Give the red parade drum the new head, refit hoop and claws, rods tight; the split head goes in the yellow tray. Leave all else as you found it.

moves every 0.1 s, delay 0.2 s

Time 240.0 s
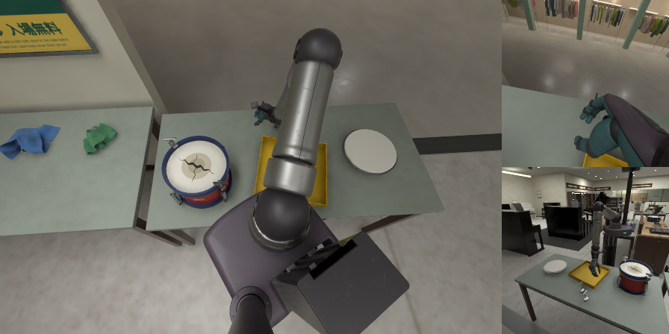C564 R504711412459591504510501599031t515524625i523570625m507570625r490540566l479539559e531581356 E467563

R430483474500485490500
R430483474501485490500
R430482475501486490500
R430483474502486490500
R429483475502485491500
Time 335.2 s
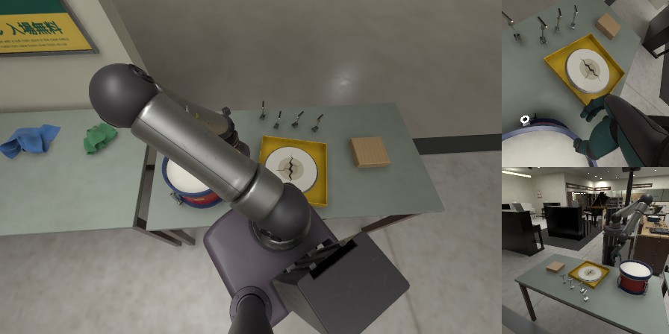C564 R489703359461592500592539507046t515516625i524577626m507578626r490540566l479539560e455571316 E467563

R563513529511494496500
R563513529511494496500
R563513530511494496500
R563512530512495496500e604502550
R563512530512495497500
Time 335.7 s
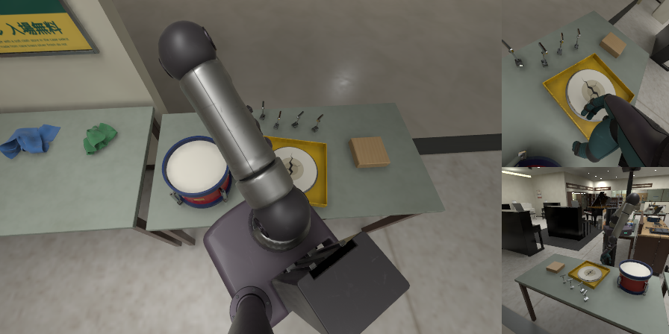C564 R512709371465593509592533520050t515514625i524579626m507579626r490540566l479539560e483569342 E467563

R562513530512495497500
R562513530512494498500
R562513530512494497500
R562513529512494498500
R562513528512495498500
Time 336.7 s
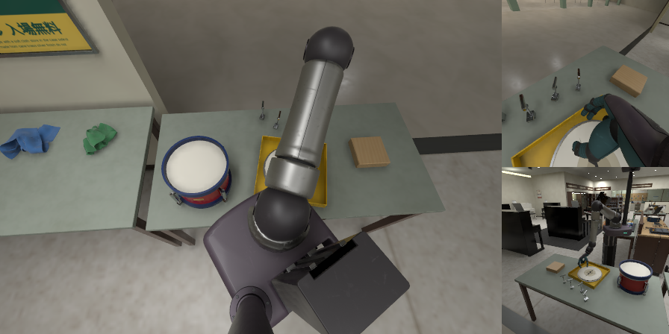C564 R561720397468589533589517542050t515514625i524579626m507579626r490540566l479539560e549585353 E467563

R562513528512494499500
R562515528512495499500
R561516528512495499500
R560519528511495499500
R557521526510495500500
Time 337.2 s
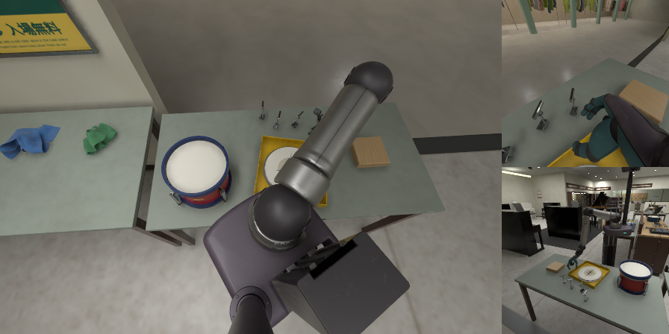C564 R586726409466583544585508552050t515514625i524579626m507579626r490540566l479539560e573600343 E467563

R542516517508496500500
R525509508
hold
hold
hold
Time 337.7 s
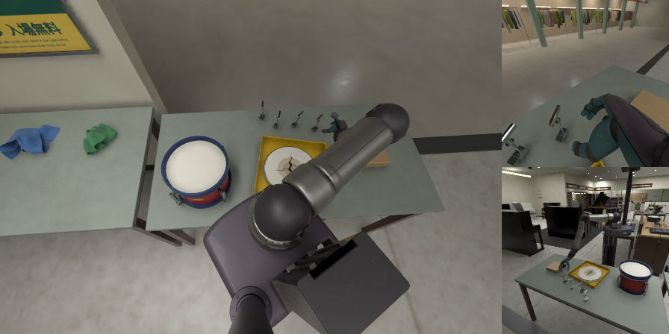C564 R601732417464579550582502557050t515514625i524579626m507579626r490540566l479539560e586615332 E467563

hold
R493513508
R486526517
R480538524500499499500
R479540526
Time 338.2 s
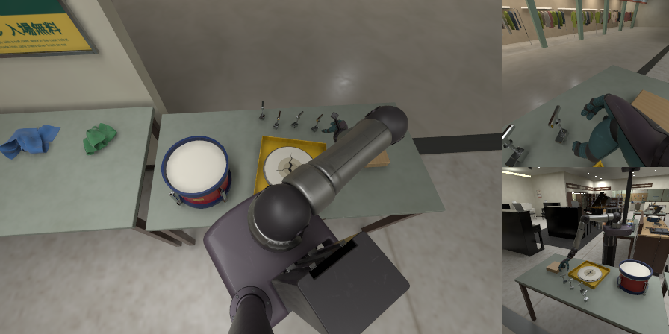C564 R600735419464579550582502556050t515514625i524579626m507579626r490540566l479539560e585619334 E467563

R482535522500499499500
R485528517
R488523513
R490520512t500507500i500495500m500494500
R492516509
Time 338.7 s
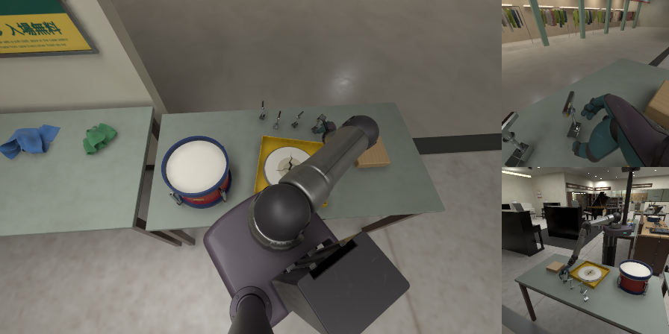C564 R593749427463579549582502558050t515514625i524579626m507579626r490540566l479539560e577635339 E467563

R494511507t500506500i500494500m500494500
Rt500505500i500494500m500494500
Rt500504500i500494500m500494500
Rt500504500i500494500m500494500
Rt500504499i500498499m500498499
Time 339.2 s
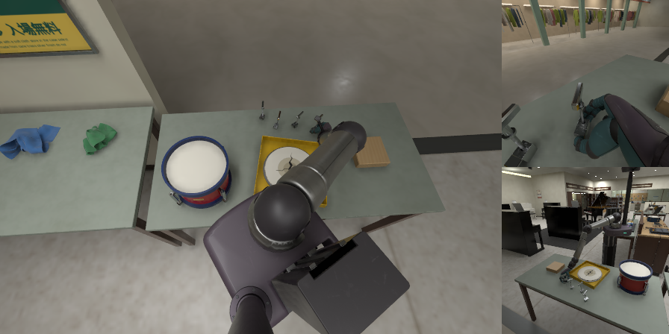C564 R591753430464579550582502557033t515522625i524570626m507570626r490540566l479539560e574641340 E467563

Rt501511498i499496499m500496498r500500498l500501498
Rt501518496i499493498m499493497r500500497l501500497
Rt501518495i499492498m499492497r500500497l501500497
Rt501519495i499490498m499491497r500500497l501500497
Rt501518495r500500497
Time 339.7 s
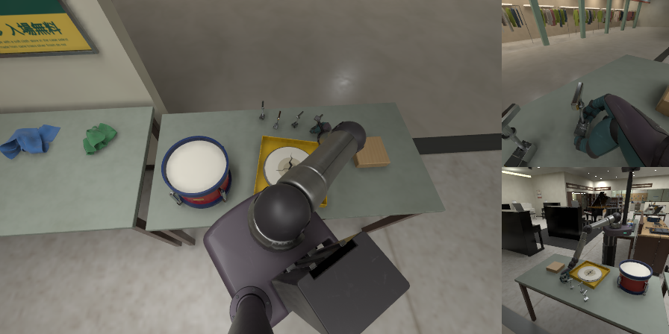C564 R591753430464579550582502557031t515524624i524569625m506569625r490540563l479539557e574641340 E467563

Rr500500497l500500498
Rr500500497l500500498
hold
Rr500501498l500501498
hold
R498499499
Rm500491497r499501499l500501499
hold
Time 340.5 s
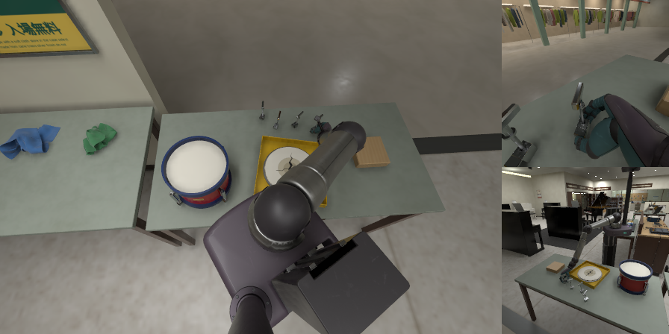C564 R591753430464579550582502557030t515524624i524569626m506569625r491541558l479540552e574641340 E467563

hold
R499498499r500501499l500501499
R499493499
R499487499
R500480499
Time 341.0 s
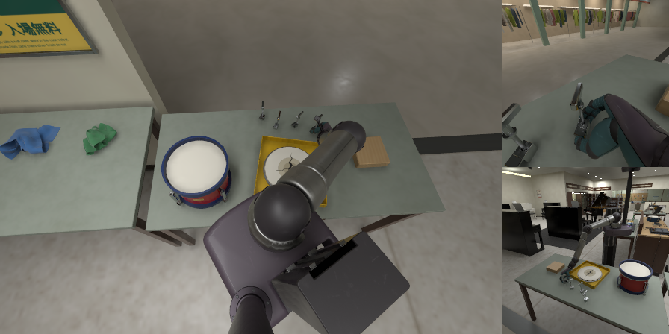C564 R590753430464579550582502557030t515524624i524569626m506569625r490542557l478542551e574640340 E467563

R500476499
R500474499
R500475498
R499480498
R499485499
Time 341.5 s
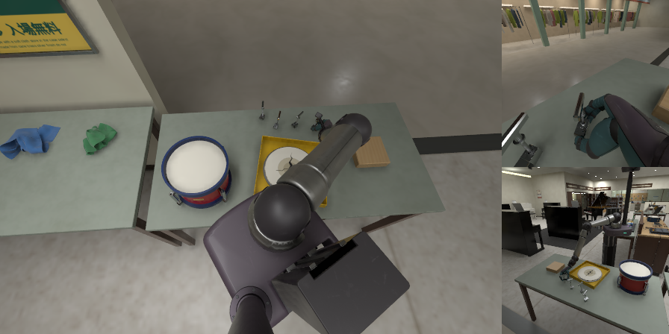C564 R590746430464579550582502557030t515524624i524569626m506569625r490542556l478542551e575631342 E467563

R499489499
R500489499
R500485499
R500480499
R500483499
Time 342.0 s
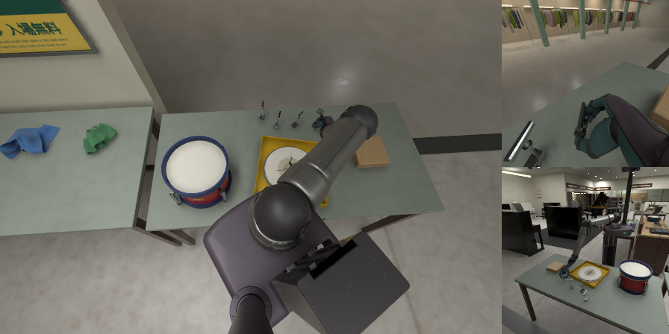C564 R590740430464579550582502557030t515524624i524569626m506569625r490542556l478542551e576625342 E467563

hold
hold
R500497499
hold
hold
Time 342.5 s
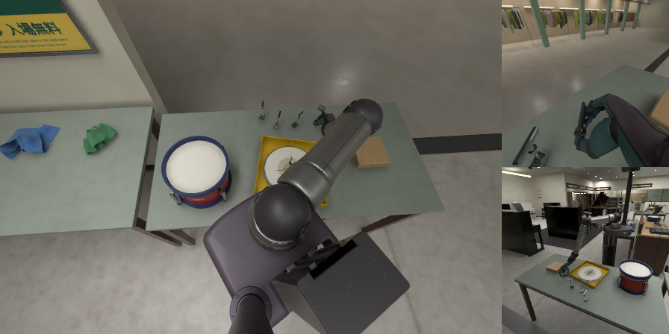C564 R590736430464579550582502557030t515524624i524569626m506569625r490542556l478542551e576621342 E467563

hold
R481491485500505501500
R464482470500510500500
R451475458500515500500e454446532
R449472452500517499500
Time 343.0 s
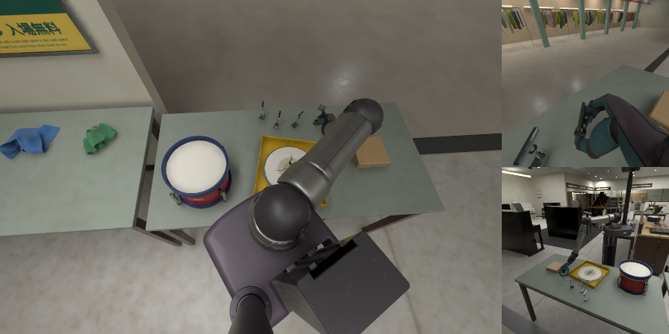C564 R588734428464578550583502556030t515524624i524569626m506569625r490542556l478542551e573616345 E467563

R448473450500518499500
R447474449499518499500
R445477449499518500500
R444479448499518500500
R443481448500518500500
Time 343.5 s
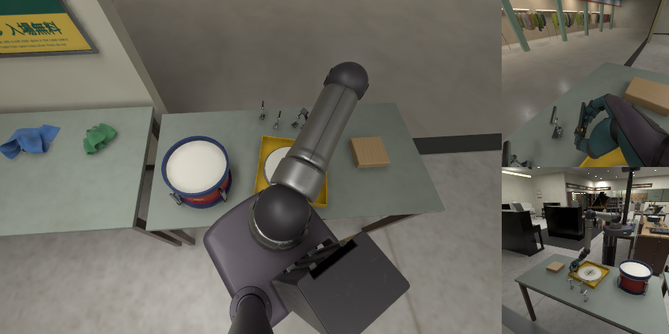C564 R568724411477579557594502535030t515524624i524569626m506569625r490542556l478542551e555598354 E467563

R443482448500518500500
R443482448500518499500
R442482449500518500500
R442482449500518500500e464500508
R442483449500518500500e465502508
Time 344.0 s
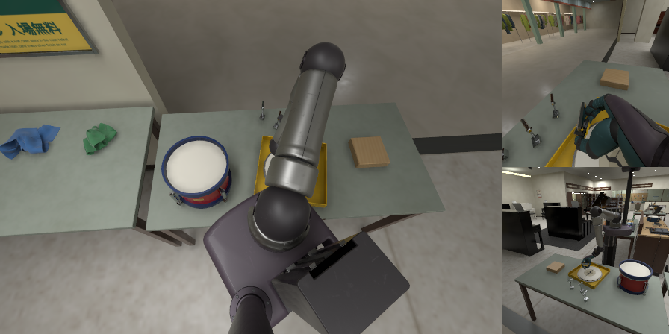C564 R546717391492579561599502511030t515524624i524569626m506569625r490542556l478542551e539592359 E467563

R442483449500518500500e464505508
R442483449499518500500e463508507
R442483449500518500500e461511506
R442483449500519500500e460512505
R442483450500519500500e460514504
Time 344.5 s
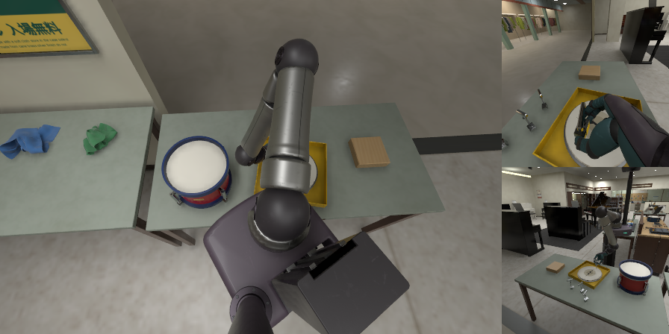C564 R524710372507579561599502486030t515524624i524569626m506569625r490542556l478542551e525594362 E467563

R442483450500518500500e460515503
R442483450500518500500
R442483450500518500500
R442483451500518500500
R442483451499518500500e459516496
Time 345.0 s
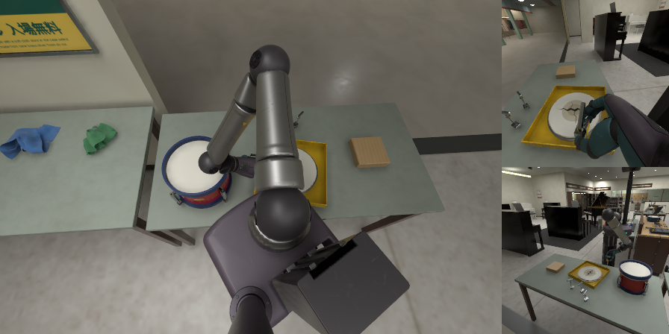C564 R502704352523579558592502461030t515524624i524569626m506569625r490542556l478542551e509599363 E467563

R443484452500518501500e460516494
R446486454500517501500e462517493
R454493463500515500500e466516493
R463501474500511500500
R474512488500507500500
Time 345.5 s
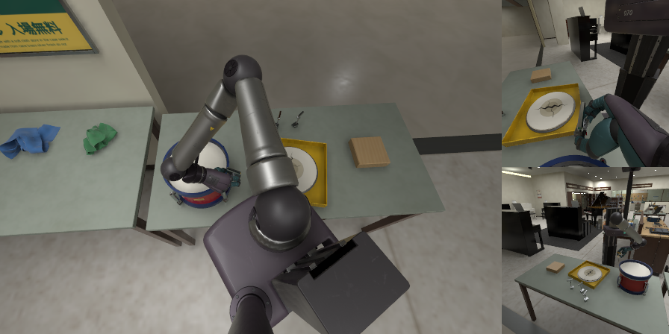C564 R480697333536579551580502440030t515524624i524569626m506569625r490542556l478542551e493605360 E467563

R483519498
R491516502
hold
hold
hold
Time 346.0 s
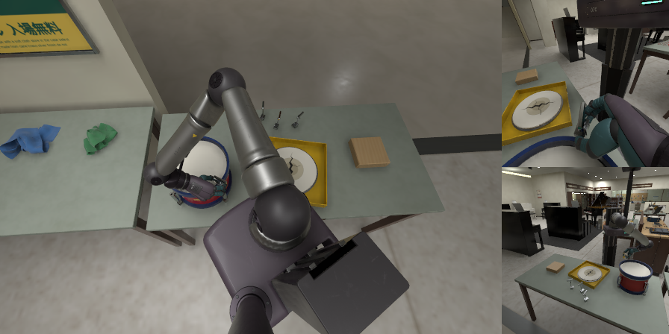C564 R471703329540578547575502434030t515524624i524569626m506569625r490542556l478542551e487612359 E467563

hold
hold
hold
R502500500
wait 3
R502505500501501500500
R502510500
R501512500501501499500
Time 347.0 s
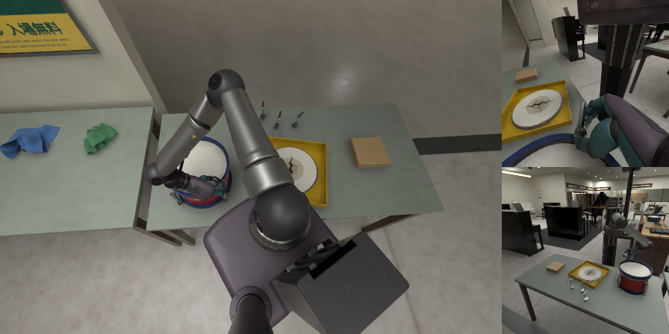C564 R471703330540579547575502434030t515524624i524569626m506569625r490542556l478542551e487612359 E467563

R500512501499501498500
R500511501
R501511501
R501510500t502518496i498489497r500501499
R502509499
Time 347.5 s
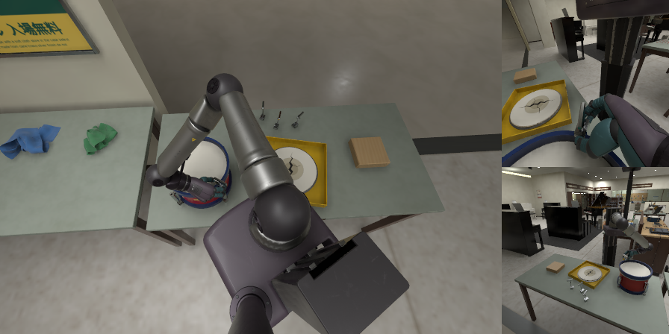C564 R471708330542578547574500433030t515524624i524569626m506569625r490542556l478542551e485616358 E467563

hold
hold
R501501499
hold
hold
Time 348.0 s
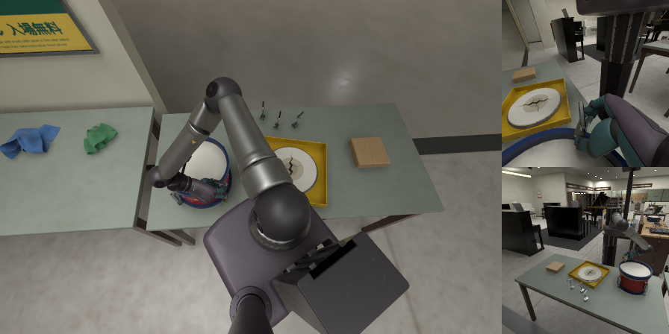C564 R471711330542578547574500433030t515523624i523569625m506569625r490543556l478542551e485617358 E467563

Rt501509498i500495499m500496499
Rt499500500i500499500m500500501
Rt500498500i500502500m500502500
Rt499496500i499504500m500504500
Rt500491500i500510500m500510500r500499502l500499501
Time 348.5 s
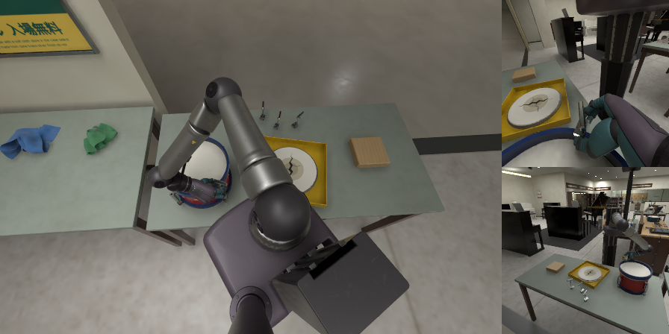C564 R471711330542578547574500433033t516522625i523570626m506569626r490543556l478542551e484617358 E467563

R501500500501500500500m500509500r500498506l501497503
Rt500496500i501505500r500499504l500499504
Rr500499503l500499503
Rr500499505l500499505
hold
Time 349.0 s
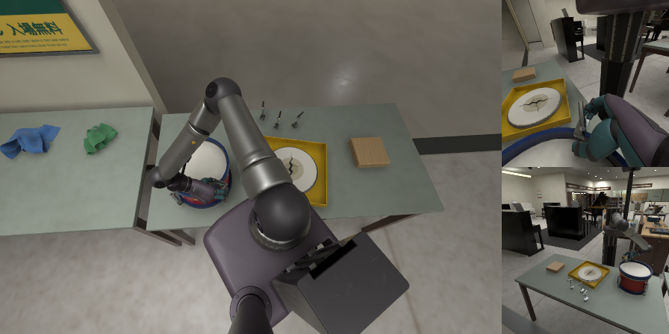C564 R471711330542578547574501433051t515513625i524579626m506580626r490541560l478540554e484617358 E467563

R501497498r500500504l501500504
R499494496t500501500
R495487493499500501500
R491480489e498492499
R489471487496500504500e504487501
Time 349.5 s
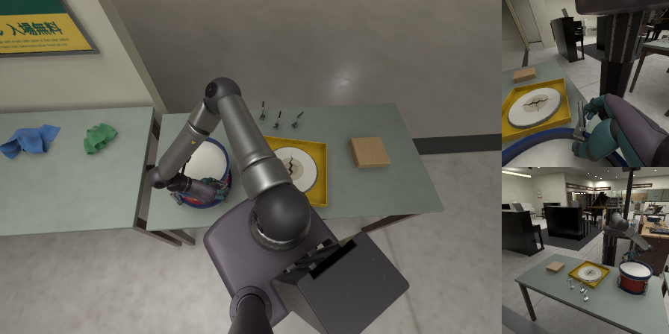C564 R471710329542578547574501433051t515514625i524579626m506580626r490540566l479539560e484617358 E467563

R490464486491499508500
R495464491486496511500
R503469497482490512500
R511478505480483511500
R517485510478477510500
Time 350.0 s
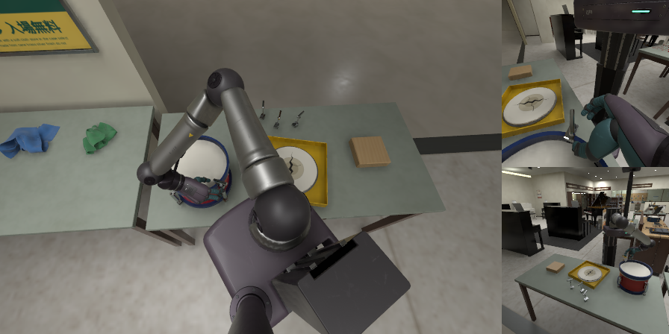C564 R467697325534585539576500435050t515514625i524579626m506580626r490540566l479539560e491608360 E467563

R521490514478474510500
R523493516478472510500e552493509
R523494516478472510500e553495507
R523494516478471509500e555496505
R519496514481476508500e544496501
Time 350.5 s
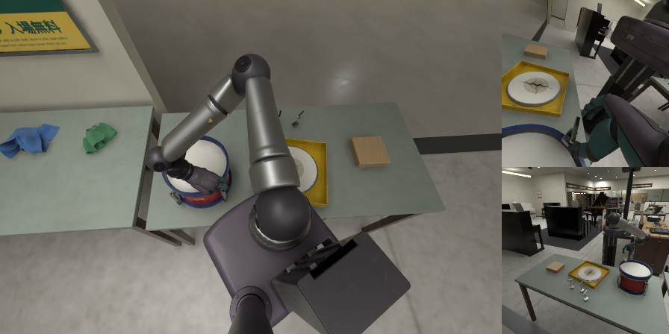C564 R472693328511598518593497463050t515514625i524579626m506580626r490540566l479539560e510603364 E467563

R513497509488484505500
hold
hold
hold
hold
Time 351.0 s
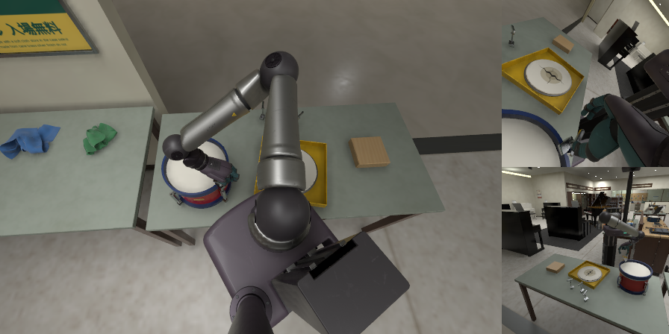C564 R477692332500600500599500488050t515514625i524579626m506580626r490540566l479539560e521603364 E467563

R501504483
R502510469
R502518469
R500523481e486521502
R496520496
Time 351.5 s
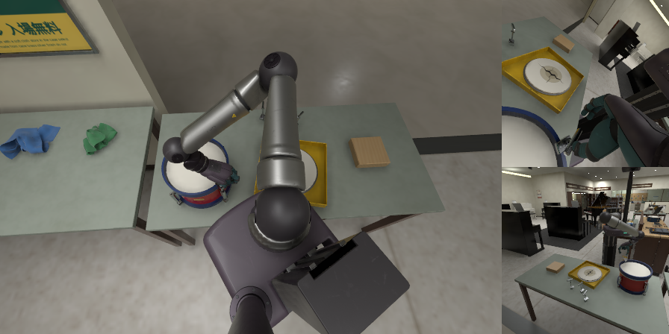C564 R478694327500600500599500488050t515514625i524579626m506580626r490540566l479539560e517605364 E467563

R492513508
R494506521500497500500
R500502531500493500500
R514500532500491500500
R527500527500490500500
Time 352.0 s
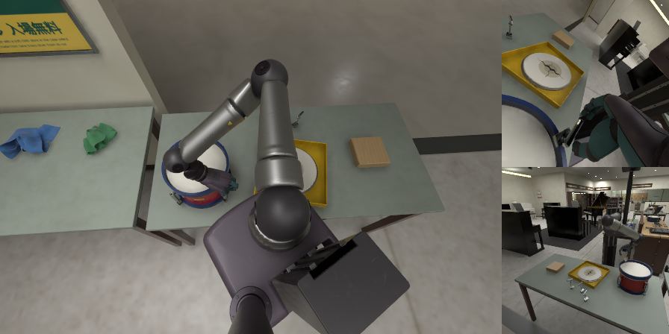C564 R476700328500600500599500490050t515514625i524579626m506580626r490540566l479539560e516608365 E467563

R535500511500489500500e529489498
R535500495500489500500t504503500e522493498
R524499478501489500500e506499500
R510499469501489500500t501505500
R491500469500489500500t498505500
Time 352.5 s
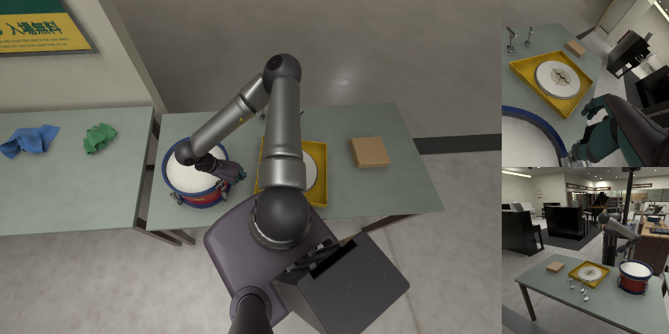C564 R485700334500600500600500504054t517511625i524579626m506580626r490540566l479539560e524604364 E467563

R476500476500489500500t496504499
R467500493500489500500t495501499
R465500509500489500500e471503499
R474500526500489500500t497494500e489498499
R488500536500489500500t499493501
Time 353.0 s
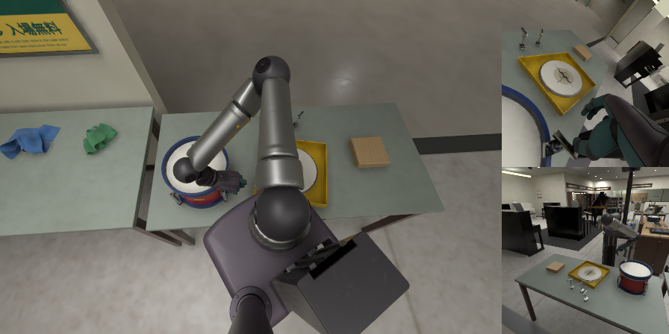C564 R480700326500600500598500519043t515521624i524579626m506580626r490540566l479539560e512606364 E467563

R507500536500489500500t501493501
R523499530500489500500t504495501
R533499513500489500500t506499501
R535499496501489500500t506503500
R526500479501489500500t504506500e506498500
